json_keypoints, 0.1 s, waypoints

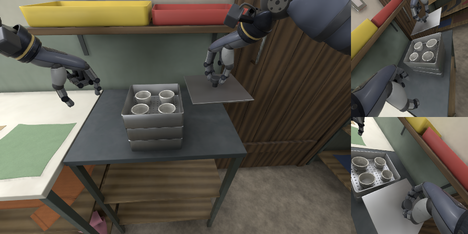R 566 -123 214, 0 0 -100, 84 55 0, 23, tips 14 28 124, 24 66 125, 6 65 125, -10 43 56, -22 41 51. L 497 248 193, 0 0 -100, -75 66 0, 38, tips 15 -11 124, 15 -83 126, 6 -44 74, -10 -40 66, -21 -39 59. Base. Head 0 40. Camera 136 0 421, 77 0 -64, 0 -100 0
{"right": {"points": [565.8, -122.6, 333.9, 547.7, -134.4, 214.0, 583.5, -110.8, 213.9], "thumb": [13.9, 27.7, 124.4], "index": [23.6, 66.2, 125.4], "middle": [5.5, 64.9, 125.2], "ring": [-10.1, 43.1, 56.1], "little": [-21.8, 41.5, 50.9]}, "left": {"points": [496.6, 248.4, 313.1, 475.0, 267.6, 193.1, 518.3, 229.1, 193.1], "thumb": [15.2, -10.6, 124.5], "index": [15.0, -83.2, 125.7], "middle": [6.2, -43.8, 73.9], "ring": [-9.7, -40.5, 65.8], "little": [-21.1, -39.3, 59.2]}, "base": [0.0, 0.0, 0.000], "head": [-0.001, 0.697]}

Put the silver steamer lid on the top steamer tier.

{"right": {"points": [561.2, -92.6, 337.7, 549.2, -100.4, 217.7, 572.9, -84.8, 217.7], "thumb": [16.0, 49.6, 117.4], "index": [21.8, 54.5, 122.1], "middle": [5.5, 55.6, 121.4], "ring": [-10.4, 42.7, 55.8], "little": [-21.4, 41.4, 50.9]}, "left": {"points": [495.8, 248.3, 313.1, 474.1, 266.8, 193.0, 517.9, 228.5, 193.3], "thumb": [15.1, -10.7, 124.5], "index": [15.1, -83.4, 125.7], "middle": [6.2, -43.8, 73.8], "little": [-21.8, -39.4, 58.6]}, "base": [0.6, 0.0, 0.000], "head": [0.016, 0.697]}
